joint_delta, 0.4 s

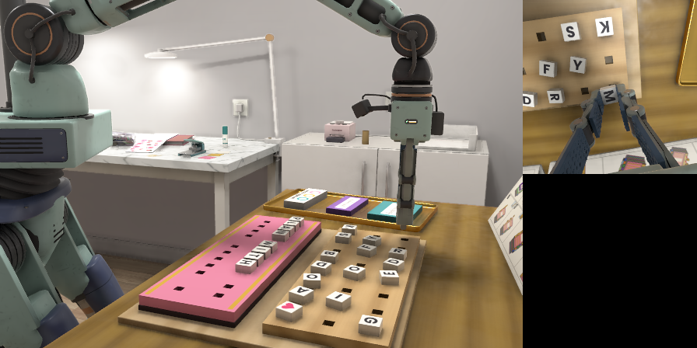R joints 5 62 -18 62 18 59 -8, 655 -157 75, 0 0 -100, 27 96 0, 22. Torso joints 390. Base. Camera 385 -993 307, 4 98 -20, 100 -4 0

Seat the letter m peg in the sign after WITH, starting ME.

R511422457658539441616492
